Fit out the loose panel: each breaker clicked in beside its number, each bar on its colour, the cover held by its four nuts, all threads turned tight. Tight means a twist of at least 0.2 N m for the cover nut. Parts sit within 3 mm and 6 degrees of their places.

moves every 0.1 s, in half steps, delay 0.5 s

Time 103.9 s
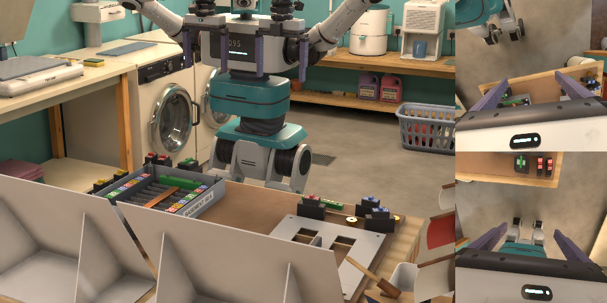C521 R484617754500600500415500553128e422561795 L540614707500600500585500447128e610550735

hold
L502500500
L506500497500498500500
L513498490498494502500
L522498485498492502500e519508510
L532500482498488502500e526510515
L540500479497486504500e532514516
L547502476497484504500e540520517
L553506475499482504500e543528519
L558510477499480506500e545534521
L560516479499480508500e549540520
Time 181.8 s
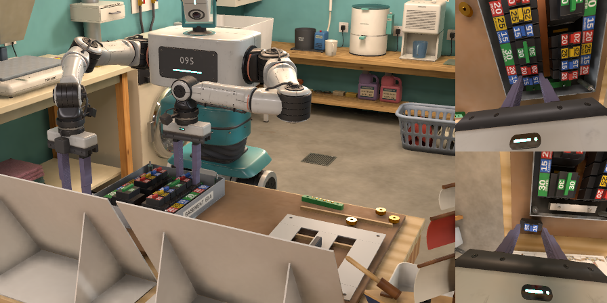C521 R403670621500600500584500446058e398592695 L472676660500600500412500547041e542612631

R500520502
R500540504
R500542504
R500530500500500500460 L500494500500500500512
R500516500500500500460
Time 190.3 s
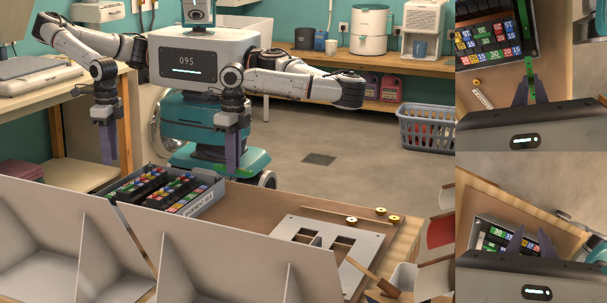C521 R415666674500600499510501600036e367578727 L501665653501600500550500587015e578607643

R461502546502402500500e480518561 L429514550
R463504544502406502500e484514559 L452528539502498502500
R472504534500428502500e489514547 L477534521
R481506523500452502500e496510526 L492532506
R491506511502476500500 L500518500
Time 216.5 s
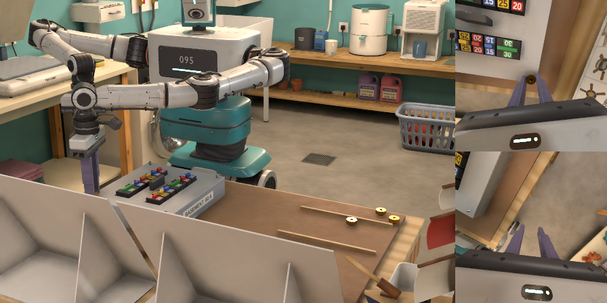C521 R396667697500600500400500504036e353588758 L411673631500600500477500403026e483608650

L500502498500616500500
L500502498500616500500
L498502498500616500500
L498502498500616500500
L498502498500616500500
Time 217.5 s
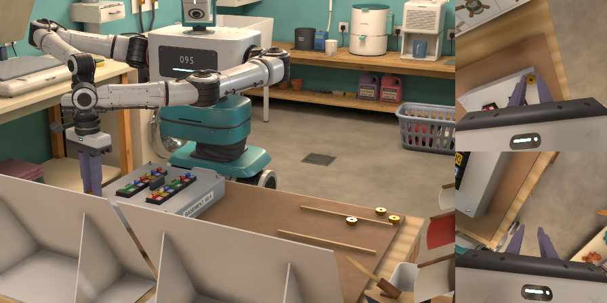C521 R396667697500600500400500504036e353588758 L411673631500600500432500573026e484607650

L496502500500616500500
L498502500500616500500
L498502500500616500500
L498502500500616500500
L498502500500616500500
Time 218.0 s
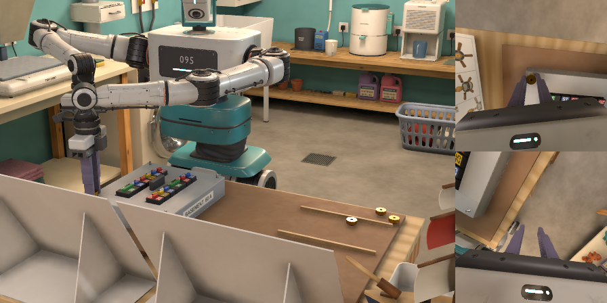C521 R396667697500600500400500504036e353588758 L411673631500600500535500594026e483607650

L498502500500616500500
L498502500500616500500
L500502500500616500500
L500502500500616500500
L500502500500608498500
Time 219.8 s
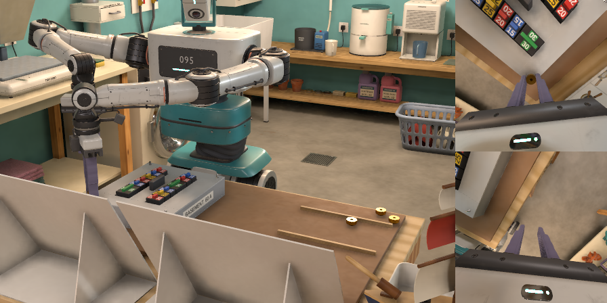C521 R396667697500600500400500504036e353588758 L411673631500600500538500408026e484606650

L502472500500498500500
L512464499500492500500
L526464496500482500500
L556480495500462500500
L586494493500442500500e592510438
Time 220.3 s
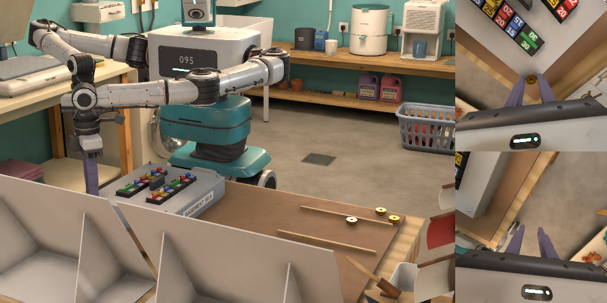C521 R396667697500600500400500504036e353588758 L411673631500600500538500408034e484606650

L606500492502428500500e608516439
L614500491502422500500e613510449
L616502491502422498500e614508461
L616500491502422498500e611504473
L616500491502422498500
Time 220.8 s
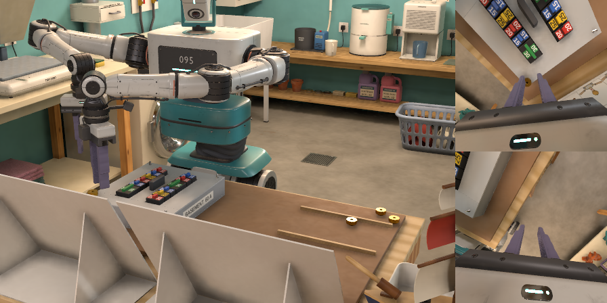C521 R396667697501600500400501504036e353588758 L420666630500600499557500418034e492602644

L614502491502422500508
L616502491502420500500
L616500491502420498500
L616502491502422498500
L614502491502422498500
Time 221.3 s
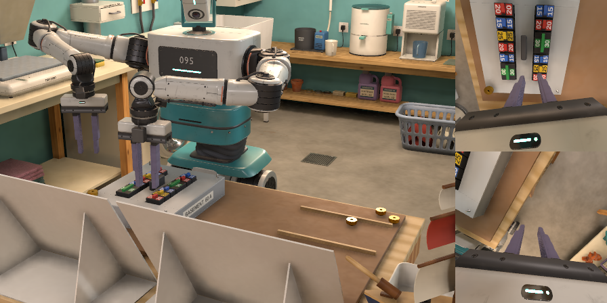C521 R396667697501600500400501504036e353588758 L451665627499600499597500477034e523605631

L614500491502422498500
L614500489502422500500
L614500489500422500500
L614500491500422498500
L614500491502422498500
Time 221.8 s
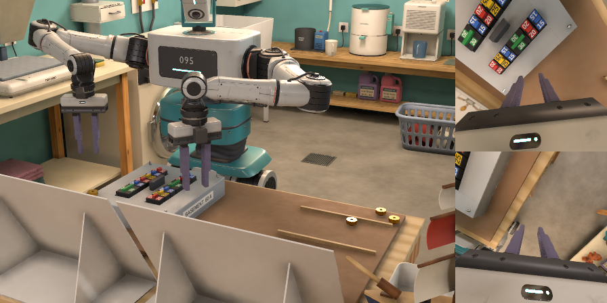C521 R396667697501600500400501504036e353588758 L483666625499600499587501550042e554606633

L614500491502424498500
L614500491500424498500
L614500491500422500500
L614502491500422500500
L614504489500424498500
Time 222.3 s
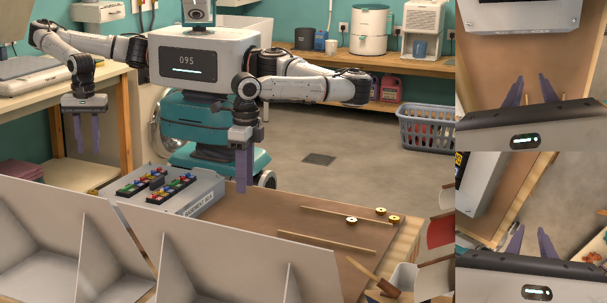C521 R396667697501600500400501504036e353588758 L514665622499600500529501596042e582606646

L612514489500424498500
L612532491500424500500e530498560
L612558491500424500500e525502553
L606574490500428498500
L580564491500446498500
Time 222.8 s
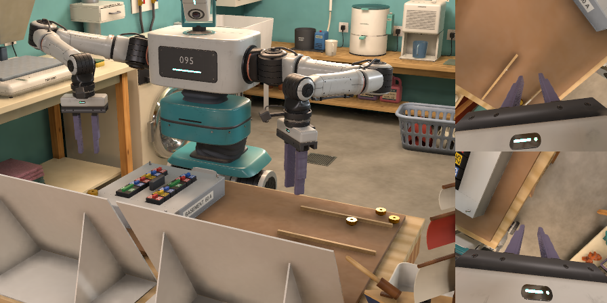C521 R396667697501600500400501504036e353588758 L546666619499600500456500590042e601604667

L550542497500466498500
L524520499498484498500
hold
hold
hold
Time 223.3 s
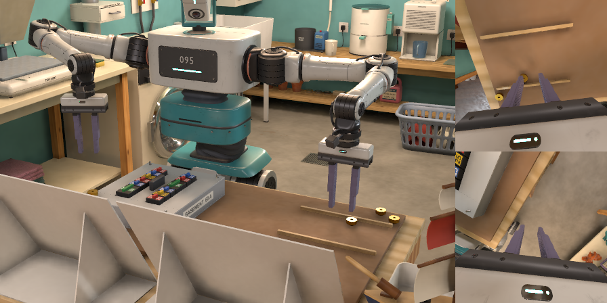C521 R396667697500600500400500504036e353588758 L575679617500600501408499540042e608603683

hold
hold
hold
L498500498
hold
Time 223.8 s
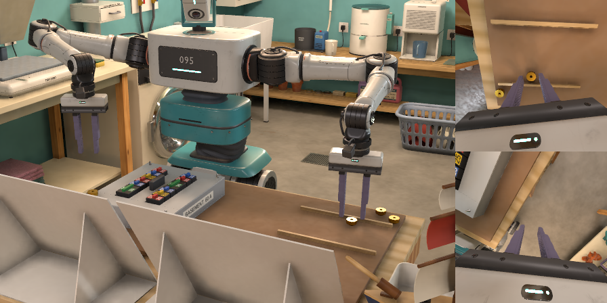C521 R396667697500600500400500504036e353588758 L580683616500600500404500530042e609603684

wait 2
L500518502
L502534502500500500460
L502526502502500500460
L500508500500500500460
L500500500500500500469
L500500500
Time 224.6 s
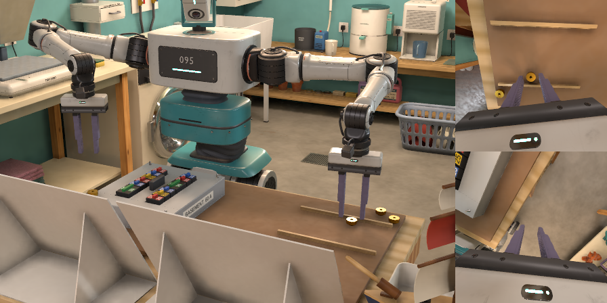C521 R396667697500600500400500504036e353588758 L580683616500600500405500530042e609603684

hold
R502500496 L500498500
R505500478 L496482500
R511500453500498500500 L488460503500496500500
R519500419 L459432511500486500500
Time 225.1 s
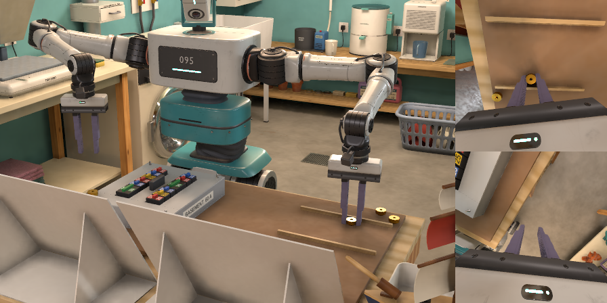C521 R396667697500600500400500504036e353588758 L580688616500600500405500530025e609603683

R525500390500498500500 L425416523500476500500
R527500378498496500500 L400430532500468500500
R528500374498496500500e552494393 L386454539502462502500
R528500372 L383476545502462502500
R528500374498498502500 L383494549502462502500
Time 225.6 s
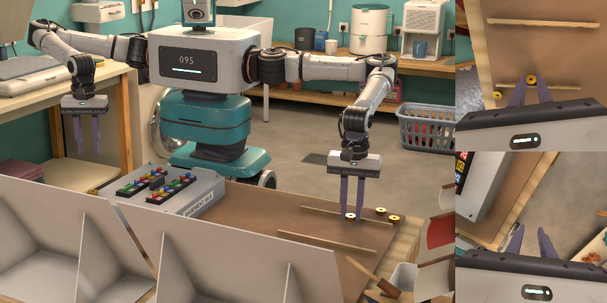C521 R397667692500600500400500503036e354587752 L579684617500600500404500529025e609602684

R528502376498496500500 L383502553502460502500
R527502380496496500500 L385502557500460502500
R520506407 L390502561500460502500
R512508437 L392500565502460502500e441506417
R504504468498498500500 L392500569502460500500
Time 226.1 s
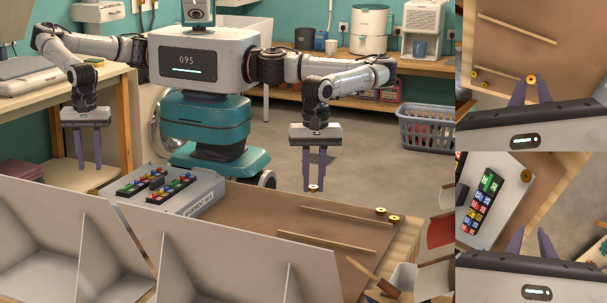C521 R405667659500600501400500501036e367586722 L552668626500600499400500499025e606603677

L394500571500460500500e410504411
L398500574500460502500e397500418
L404500574502462502500
L428500561502470502500
L452500541502480502500
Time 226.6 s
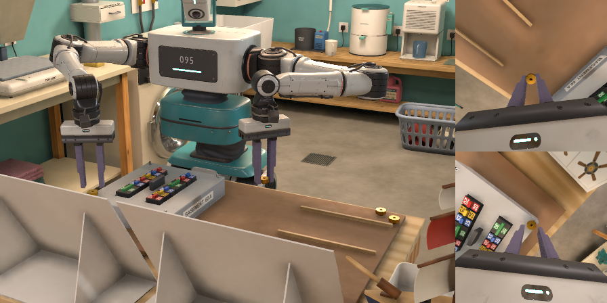C521 R411668632500600501400500499036e386592702 L521668642500600500407500462025e594605658

L477500519502490502500
L492500506
hold
hold
R500510500
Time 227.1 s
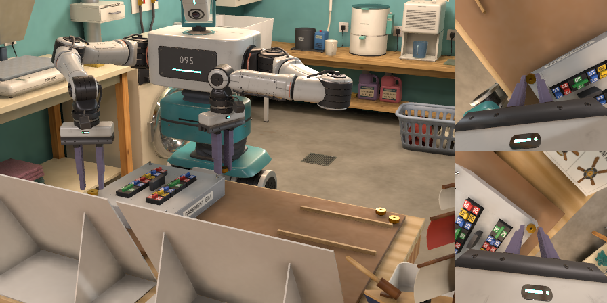C521 R411668631500600500400500498036e386592701 L496668661501600499425500433025e566606637

R500520500
R500524500
R500522500500500500464
hold
R500504500
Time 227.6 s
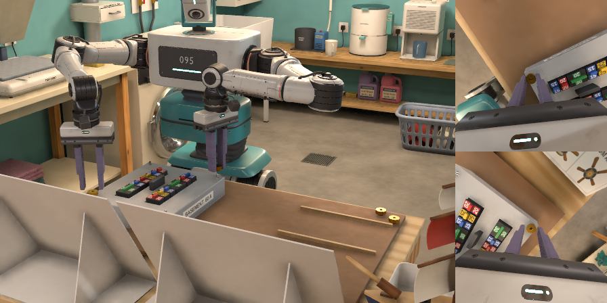C521 R411668631500600500400500498036e386592701 L493668663500600500428500430025e562606635

hold
hold
hold
R500500500500508500500
R500500500500550500500 L498510500
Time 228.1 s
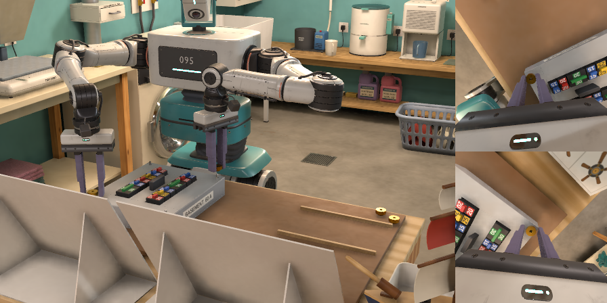C521 R411673631500600500400500498033e386595701 L493668663500600500428500430025e562606635

R500500500500592500500e504486500 L498520502
R500500500500610500500 L498520502
R500500500500614500500 L500516500
R500500500500616500500 L500512500
R500500500500616500500 L500508500498506500500
R500500500500614500500 L500502500500548500500
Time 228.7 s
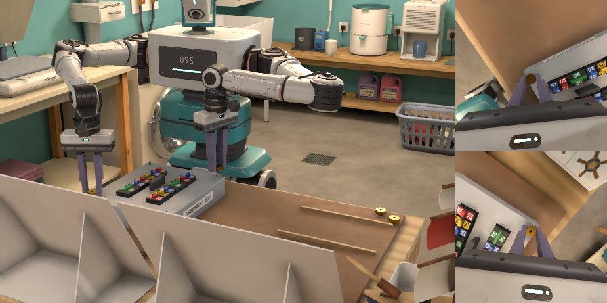C521 R411673631500600500401500514025e386595701 L493669663500600500428500430025e562606635

R502500500500614500500e508482500 L500502498500592500500
R502500500500616500500 L500502498500612502500
R502500500500616500500 L500502498500616502500e504494502
R502500500500614500500 L500502498500616500500
R502500500500614500500 L498502498500618500500
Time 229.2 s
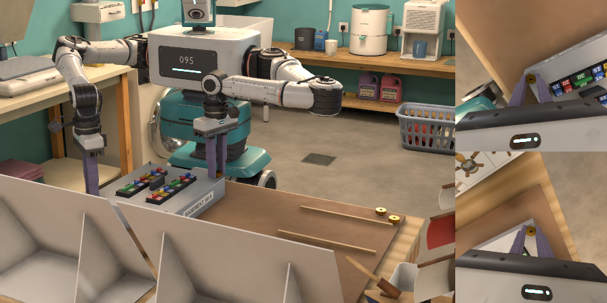C521 R411673631500600500466500594025e387592701 L493673664500600500427500432025e562609635

R500500500500616500500 L498502498500618500500
R500500498500616500500e510480497 L498502498500616500500e502496498
R500500498500614500500 L498502498500616500500
R500502498500614500500 L496502498500618500500
R500502498500616500500 L496502498500618500500
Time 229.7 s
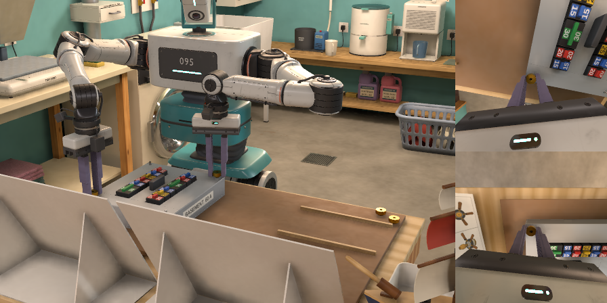C521 R411673631500600500568500574025e389589701 L493673664500600500403500524025e562608635

R500502498500616500500 L496502498502616500500e498498500
R500502498500614500500e504496500 L496502498502616500500
R500502498500614500500 L496502500500618502500e502494500
R500502498500616500500e500504502 L496502500502618502500
R500502500500616500500 L496502500502616500500
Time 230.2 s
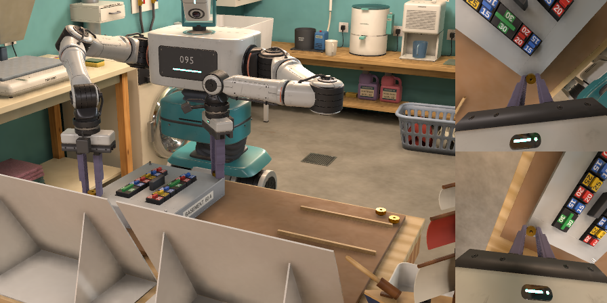C521 R411673631500600500597500474025e391584700 L493673664500600500477500597025e563608635

R500502500500614500500e498500500 L496502500500616500500
R500502500500614500500 L496502502502618500500
R500502500500616500500 L496502502502618500500
R500502500500608500500 L496502502500616500500
R500502500500566500500 L498502502500616500500
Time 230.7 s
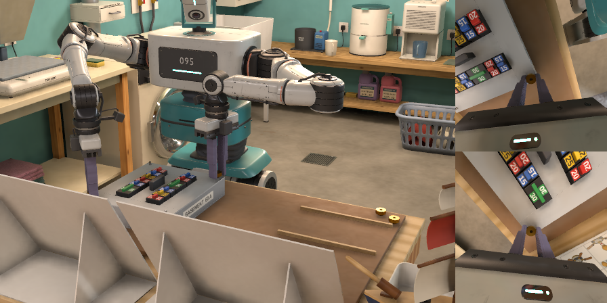C521 R411673631500600500521500402025e393583700 L493673663500600500577500564025e563607636

R500502500500522500500 L498502502500616500500
L498502502500618500500e494496500
R500502500500500500500e494506502 L498502502500618500500
Re496506502 L500502502500616500500e496496498
L500502502500608498500
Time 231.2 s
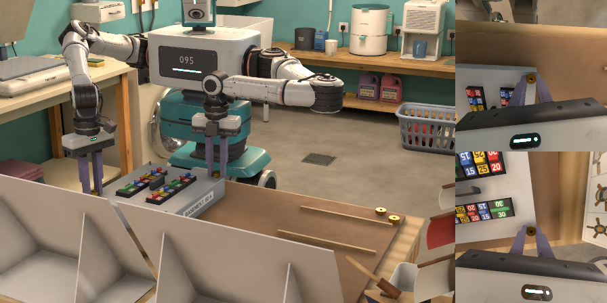C521 R411673631500600500424500435025e394581700 L493673663500600500592500461025e562607635

L500502500500566500500
L500502500500522500500
L500502500500504500500
hold
R500502500500500500510 L500502500500500500510
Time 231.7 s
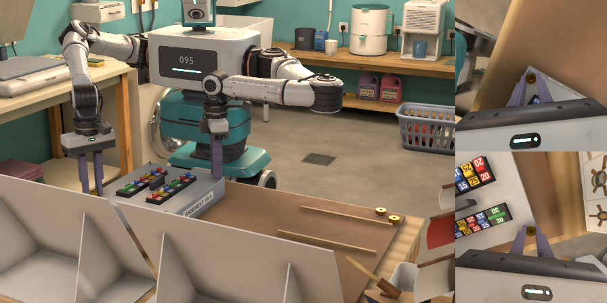C521 R411673631500600500418500443025e394581700 L492673663500600500506500400025e562607635

R500502500500500500509 L500502500500498500509
hold
hold
hold
hold
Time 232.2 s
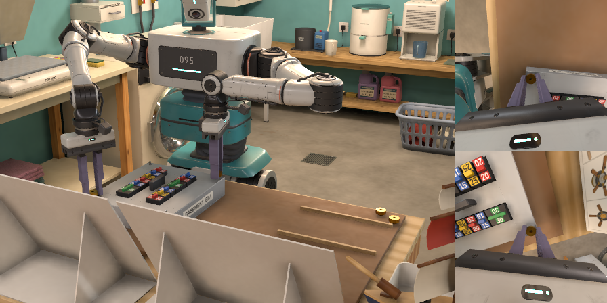C521 R411673631500600500418500443025e394581700 L492673664500600500476500403025e562607635

R498498500500492500500 L500500500500492500500
R500498500500450500500 L500500500500450500500
R500500500500408500500 L502500498500406500500
R500500500500388500500 L502500500500386500500e502494500
R500500500500384500500 L500500500500382500500
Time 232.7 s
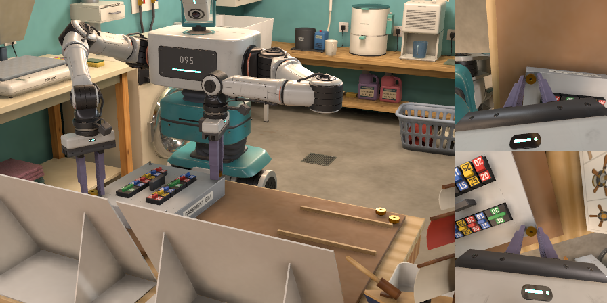C521 R411674631500600500418500443034e394581700 L492673663500600500477500403034e562607635

R500500500500384500500 L500498500500382500500
R500500498500386500500 L500498500500382500500
R500502500500386500500 L500500500500382500500
R500500500500384500500e492506502 L500502500500384500500
R500500500498384500500 L500500500500384500500
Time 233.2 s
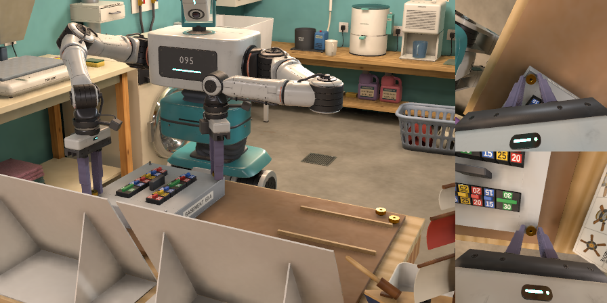C521 R411673631500600500463500407034e392584700 L493674663500600500535500406034e562607635

R500500500500384500500 L500500500500382500500
R500502500500384500500 L500502500500382500500
R500500500500384500500 L500500500500382500500e502500500
R500500500500384500500 L500500500500382502500
R500500500500384500500 L500500500500382502500
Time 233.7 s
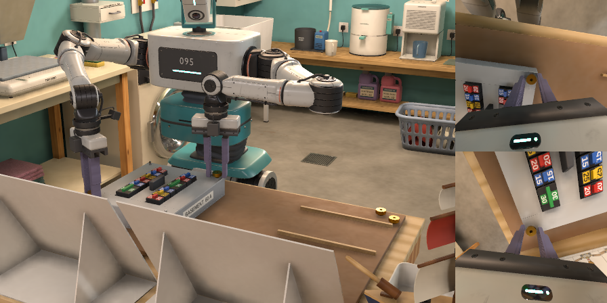C521 R411673631500600500566500425034e390588700 L493673663500600500600500490034e562607635

R500502500500386500500 L500500500500382500500e498500500
R500500500500386500500 L500500500500382498500
R500500500500384500500 L500500500500382500500
R500500500500384500500 L500500500500382500500e502498500
R500500500500384500500 L500500500500384500500
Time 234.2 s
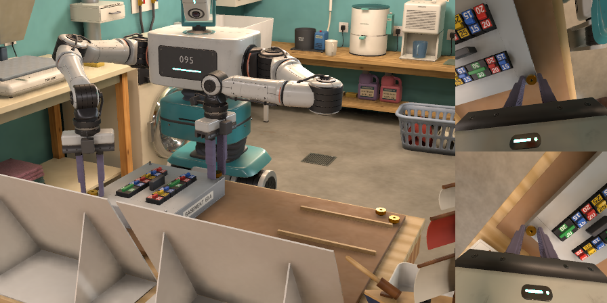C521 R411673631500600500597500525034e387591701 L493673663500600500552500586034e562608635

R500500500500384500500e502504496 L500500500500384500500
R500500500500384502500 L500500500500382500500
R502500500500384502500 L500500500500382500500
R500500500500384500500 L500500500500382500500e500498500
R500500500502386500500 L500500500500382498500
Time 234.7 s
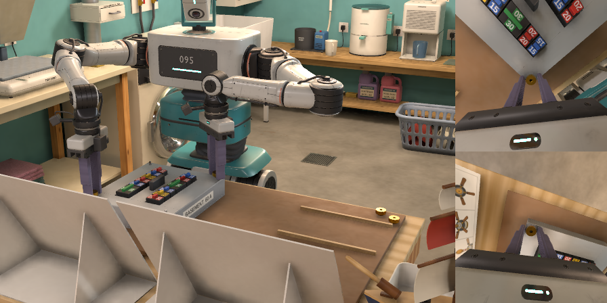C521 R411674631500600500522500598034e386594701 L493673663500600500445500584034e562608635

R500500500500386500500 L500500500500382498500
R500500500500392500466 L500500500500390500466
R498500500500432500500 L500500500500432500500
R500500500
L500500500500498500500
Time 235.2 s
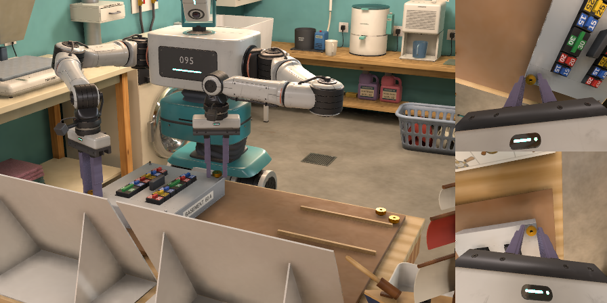C521 R411673631500600500422500563034e386596701 L493673663499600500401500487034e563608636

R500502500500500502500
hold
R500502500500508500500 L498500500500508500500
R500502500500550500500e504490498 L498500500500550500500e496494500
R500502500500594500500 L498500500500594500500
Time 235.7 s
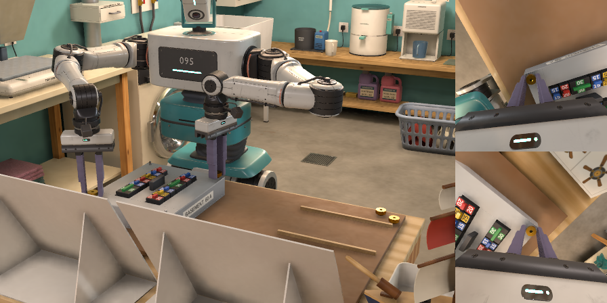C521 R411673631500600500400500495026e385598701 L493673663500600500436500423026e562609635

R500502500500614500500 L498500500500614500500
R500502500500618500500 L498500500500618502500
R500502500500618500500 L498500500500620502500e500494502
R500502500500618500500 L498500500500618500500
R500502500500618500500 L498500500500618500500
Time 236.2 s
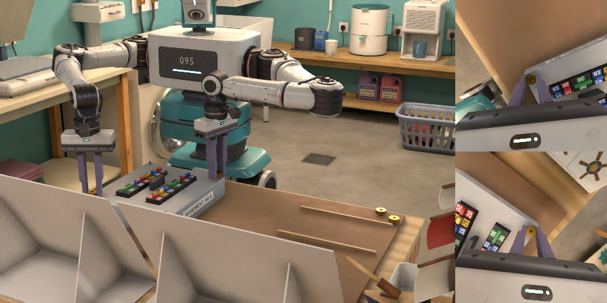C521 R411673631500600500401500511025e386597701 L493673663500600500425501434026e562609635

R500502500500618500500 L498500500500618500500
R500502500498618500500 L498500500500618500500
R500502500498618500500 L498500500502618500500e500496500
R500502500500618500500 L498500500502618500500
R500502500500616500500e506486502 L498500500500618500500
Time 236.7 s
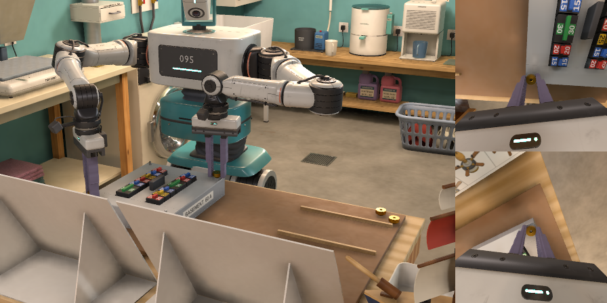C521 R411673631500600500465500594025e386595701 L493673663500600500407500537026e562608635

R500502500498616500500 L498500500500618502500e500496502
R500502500498618500500 L498500500502618502500
R500502500500618500500 L498500500502618500500
R500502500500618500500 L498500500500618500500
R500502500500618500500 L498500500500618500500
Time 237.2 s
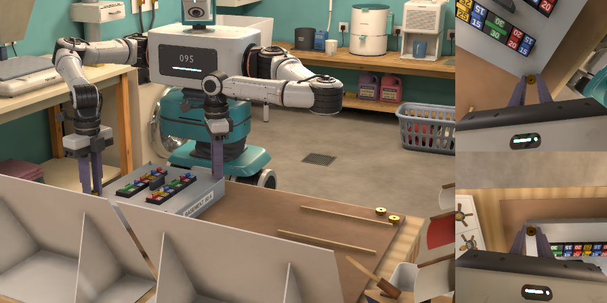C521 R411673631500600500569500572025e387593701 L493673663501600500494500600026e562608635

R500502500500618500500 L498500500502618500500
R500502500500618500500 L498502500502618500500e498494498
R500502500500618500500e510490499 L498502500500616500500
R500502500500618500500 L498502500500616500500
R500502500500618500500 L498502500500618500500
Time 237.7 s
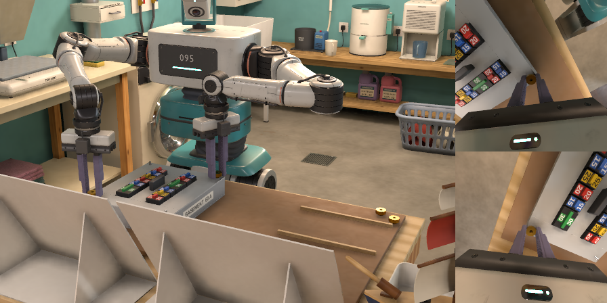C521 R411673631500600500595500469025e388589701 L493673663500600500587500549025e562608636

R500502500500618500500 L498502500500618500500
R500502500500618500500 L498502500500618500500
R500502500500618500500e514480499 L498502500500618500500
R500502500500610500500 L498502500500610500500
R500502500500568500500 L498502500500568500500
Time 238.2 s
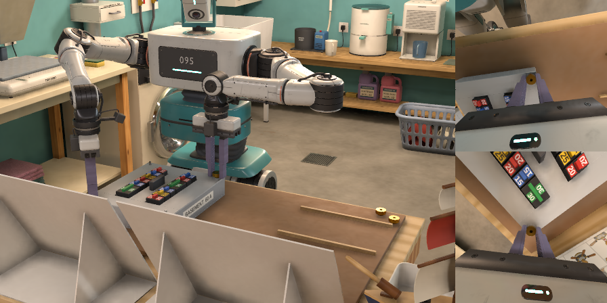C521 R411674631500600500514500401025e390586700 L493673663500600500582500443025e562606635

L498502500500524500500
hold
R500502500500500500500
hold
R500502500500498500510 L498502500500498500510
